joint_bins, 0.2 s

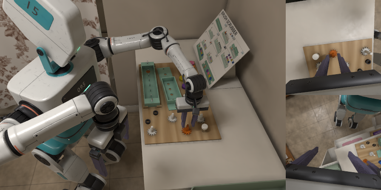R joints 142 37 -112 97 -49 97 -126, 400 -184 284, 0 0 -100, 0 100 0, 128. L joints 104 28 -106 74 -76 84 -16, 555 174 70, 0 0 -100, -87 -50 0, 34. Torso joints 269. Base. Camera 641 -458 926, -30 61 -73, 91 42 -2

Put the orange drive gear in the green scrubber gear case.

128 128 128 128 128 128 128 255 122 128 126 129 124 122 129 69 128 128 128 128
